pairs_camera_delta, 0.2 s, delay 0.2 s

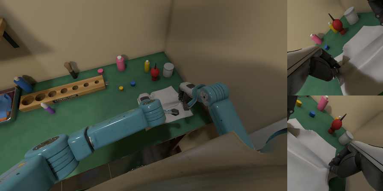R 186 16 658, -1 53 85, -26 -82 51, 0, tips 13 42 122, 21 50 126, 4 53 124. L 11 65 626, 0 52 85, 29 81 -50, 0, tips 14 -49 120, 21 -57 126, 3 -57 124. Base. Head -20 57. Camera 1360, 0 -54 -84

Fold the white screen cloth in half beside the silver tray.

R: position x=-9 y=-9 z=-14 rotation rx=+1.2 ry=-0.1 rz=+0.0 thumb thumb_x=+6 thumb_y=+29 thumb_z=-15 index index_x=-3 index_y=-25 index_z=-13 middle middle_x=+1 middle_y=-8 middle_z=-4 | L: position x=-4 y=-9 z=-14 rotation rx=+0.7 ry=-0.7 rz=+0.1 thumb thumb_x=+5 thumb_y=-21 thumb_z=-12 index index_x=-2 index_y=+24 index_z=-12 middle middle_x=+1 middle_y=+9 middle_z=-4 | base forward=+0 left=+0 turn_left=+0.0 | head pan=-0.1 tilt=+0.0
